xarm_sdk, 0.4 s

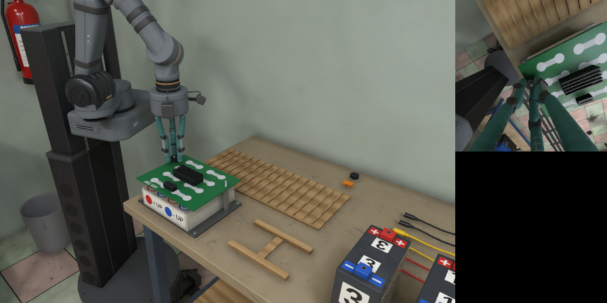R 348 -112 93, 0 0 -100, 100 -6 0, 23. Base. Camera 816 -867 563, -33 82 -46, 93 37 0
arm.set_servo_cartesian([347.8, -112.0, 92.7, 180.0, 0.1, 86.6])
arm.set_gripper_position(151)
base.move(0.0, 0.0, 0.0)

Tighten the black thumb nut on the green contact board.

arm.set_servo_cartesian([347.4, -111.1, 92.6, 180.0, 0.2, 35.3])
arm.set_gripper_position(93)
base.move(0.0, 0.1, 0.0)
